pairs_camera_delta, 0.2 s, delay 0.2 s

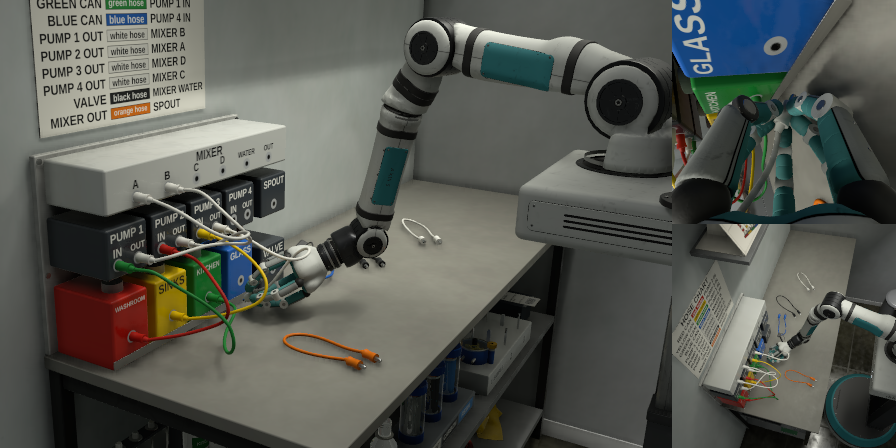R -160 138 1573, -89 45 0, 39 78 -49, 16, tips 0 -15 147, 17 -5 147, 9 12 148, -10 15 147, -17 -6 147. Base. Camera 641, 3 -96 -29

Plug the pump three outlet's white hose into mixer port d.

position x=+0 y=+0 z=+0 grip=-16 thumb thumb_x=+0 thumb_y=+12 thumb_z=-7 index index_x=-15 index_y=+4 index_z=-9 middle middle_x=-11 middle_y=-14 middle_z=-11 ring ring_x=+10 ring_y=-14 ring_z=-9 little little_x=+16 little_y=+5 little_z=-9 | base forward=+0 left=+0 turn_left=+0.0
